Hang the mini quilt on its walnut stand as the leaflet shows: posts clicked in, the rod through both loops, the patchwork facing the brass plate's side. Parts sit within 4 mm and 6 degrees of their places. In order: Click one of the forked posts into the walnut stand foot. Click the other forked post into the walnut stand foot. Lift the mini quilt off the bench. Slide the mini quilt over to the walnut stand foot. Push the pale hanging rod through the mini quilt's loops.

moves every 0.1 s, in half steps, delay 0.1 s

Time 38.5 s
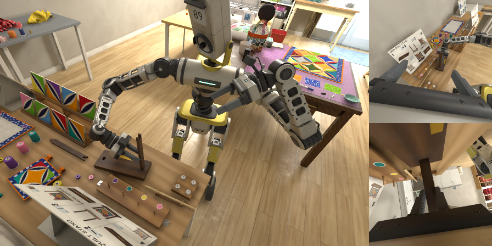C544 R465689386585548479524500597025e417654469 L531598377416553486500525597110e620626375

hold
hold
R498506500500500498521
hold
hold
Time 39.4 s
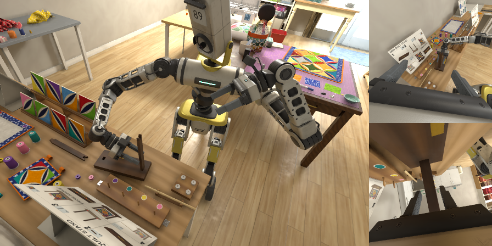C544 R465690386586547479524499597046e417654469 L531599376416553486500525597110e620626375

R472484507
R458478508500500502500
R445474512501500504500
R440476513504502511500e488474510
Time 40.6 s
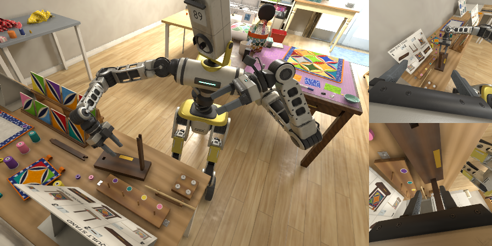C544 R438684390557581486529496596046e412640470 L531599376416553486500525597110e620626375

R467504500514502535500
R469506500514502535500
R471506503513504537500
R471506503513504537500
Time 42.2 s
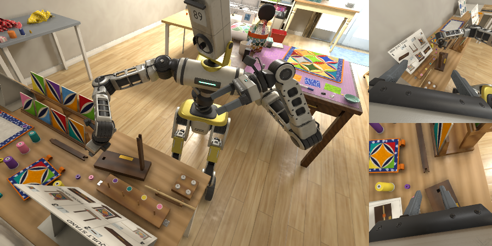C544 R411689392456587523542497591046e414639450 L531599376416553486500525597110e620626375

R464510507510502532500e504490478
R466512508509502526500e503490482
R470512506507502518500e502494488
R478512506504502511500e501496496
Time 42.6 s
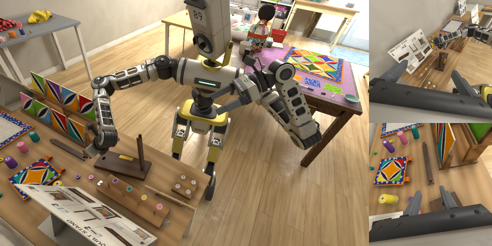C544 R404691394439573530543499590046e415637445 L531599376416553486500525597110e620626375

R487510506e500500502
R493506503
R498504502
hold
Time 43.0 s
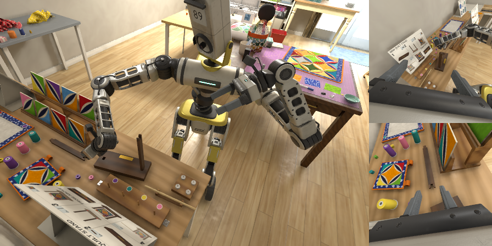C544 R401693395437571531544500590046e415637445 L531599377416553486500525597110e620626375

hold
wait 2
R493508503500500500497
R484516507
R473530513
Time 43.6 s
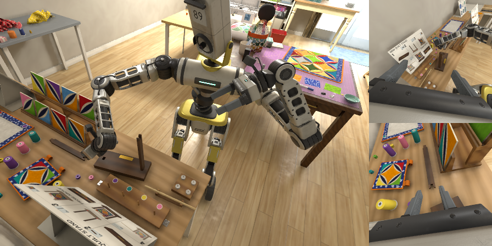C544 R400694395437571531544500590043e415637445 L531599376416553486500525597110e620626375

R462542517
R453552521
R450556525
R453552523
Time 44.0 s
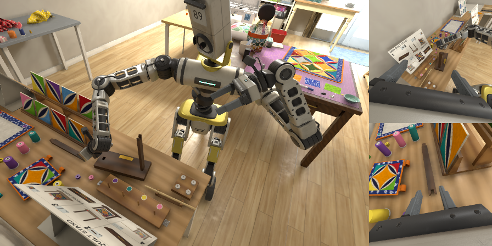C544 R390705400437571531544500590043e414639449 L531599376416553486500525597110e620626375

R460544519
R469534514
R478526510
R486516508
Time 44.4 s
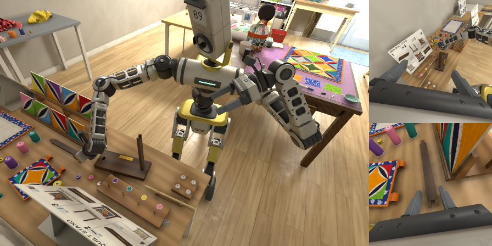C544 R384712403437571531544500590043e415641450 L531599376416553486500525597110e620626375

R493510503
R495504503
hold
R500500500
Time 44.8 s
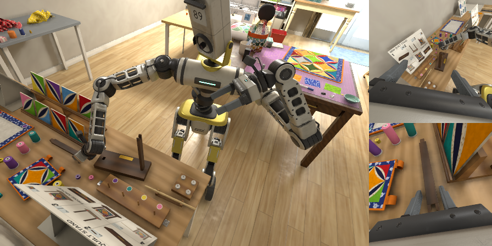C544 R382714404437571531544500590043e415641451 L531599376416553486500525597110e620626375

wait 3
R500500500500500500460
R500500500500500500460
R500500500500500500460
R500500500500500500490
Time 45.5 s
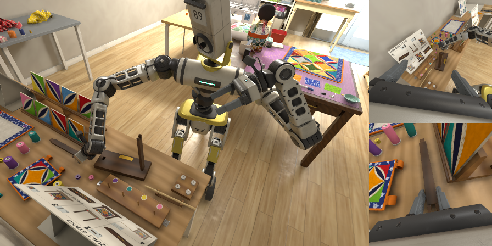C544 R382714404437571531544500590025e415641451 L531599376416553486500525597110e620626375

R500500500500500500490
R500500500500500500490
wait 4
R500494500
R500484500
R502466498
R507450497499500496500
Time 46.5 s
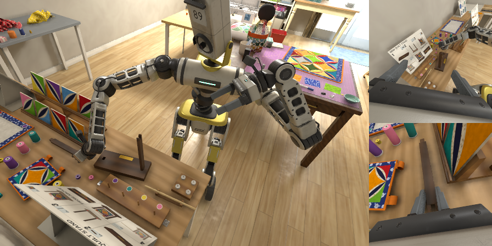C544 R382713404437571531544500590024e414641451 L531599376416553486500525597110e620626375

R513434494498500489500
R522424492497500483500
R533420486495500475500
R542422482494500468500
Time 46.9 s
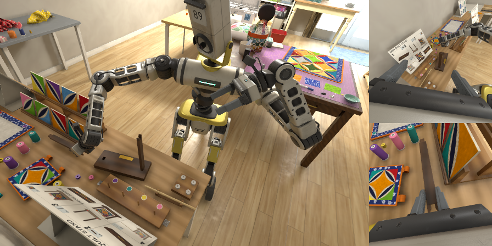C544 R385700403442576529544498590024e412635455 L531599376416553486500525597110e620626375

R549424481492500466500
R551428479493498464500
R550432481493498462500
R551438479493500462500
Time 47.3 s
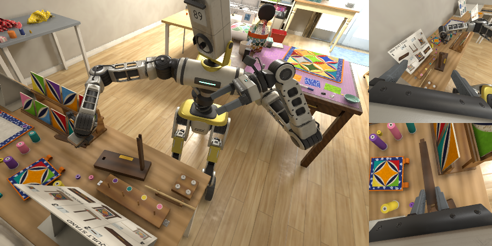C544 R395683399463589524542493591024e411629457 L531599376416553486500525597110e620626375

R551442479493500464500
R551446479493498464500
R551450479493498464500e500482488
R551454479493500462500e502486490
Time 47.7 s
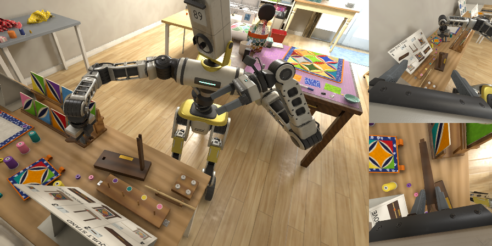C544 R406671394488598519538487592024e410627455 L531599376416553486500525597110e620626375

R551458479491500462500
R551462479491500462500
R551466479493498464500
R551470479493498464500
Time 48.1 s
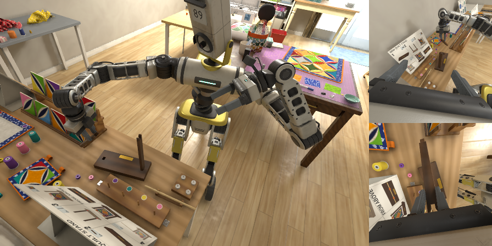C544 R417661390516598513533483593024e411625453 L531599377416553486500525597110e621626375

R547480481492500468500
R540490485493500472500
R529500489496500479500
R518506493499500485500
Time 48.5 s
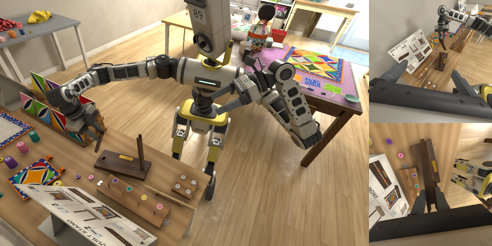C544 R427657386539592508528480594024e411626451 L531599377416553486500525597110e621626375

R509508496499500494500
R502510498
hold
R500502502500500500500
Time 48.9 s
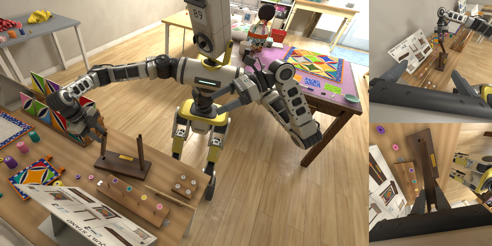C544 R429658385545589507527480594024e412627451 L531599376416553486500525597110e621626375

R500500500
hold
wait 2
R500508500
R502516500498500500500
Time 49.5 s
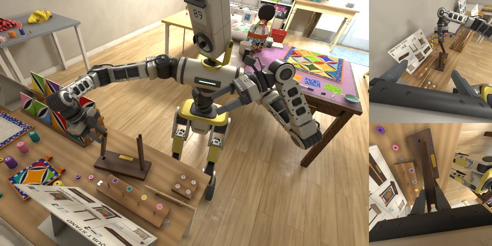C544 R429659385545589507527480594024e412627451 L531599376416553486500525597110e621626375

R502522500
R500520500
R503514494
R504506491498500500500
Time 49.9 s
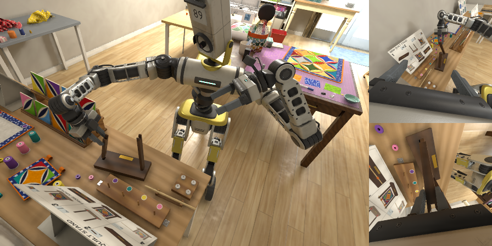C544 R429663385545589506526480594024e411628452 L531599377416553486500525597110e621626375

R486496509490500490500
R465490534480500478500
R450490545473500472500
R450492547473500472500
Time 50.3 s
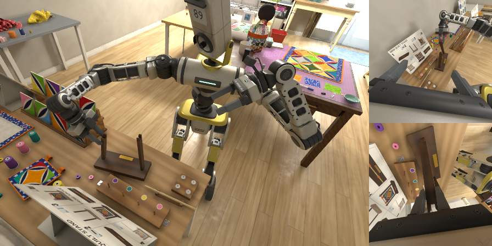C544 R426662387551586500525485596024e410628457 L531599376416553486500525597110e621626375

R452498546474500475500
R455502544478500477500
R470502527486498487500
hold
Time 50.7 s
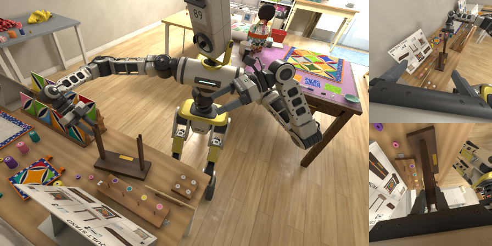C544 R416662397567572484524499597024e409625471 L531599377416553486500525597110e621626375

R500500500
hold
hold
hold
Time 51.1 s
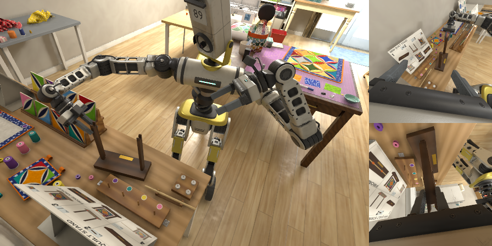C544 R415662398569571483523501597024e409625472 L531599376416553486500525597110e621626375

R500502502
hold
hold
R500500502502500500500
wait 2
R500506502
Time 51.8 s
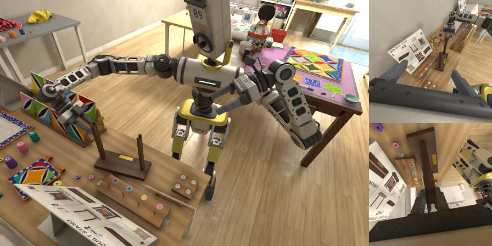C544 R415662398569571483523501597024e409625472 L531599376416553486500525597110e621626375

R500514502
R500524500
R500530500
R500534500
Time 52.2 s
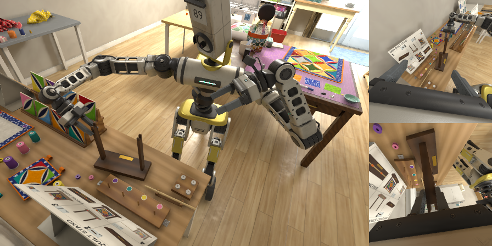C544 R415664398569570483523501597024e409625472 L531598377416553486500525597110e621626375

R500540502
R500542502504500503500
hold
hold
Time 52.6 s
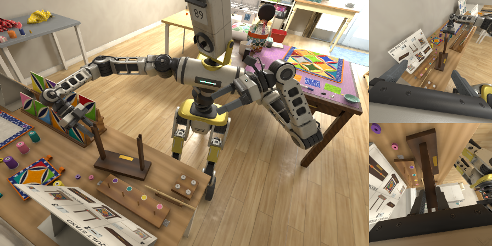C544 R415666398570569482524501597025e409626472 L531599377416553486500525597110e621626375

hold
R499516504
R499506504
R499498504
R499490504
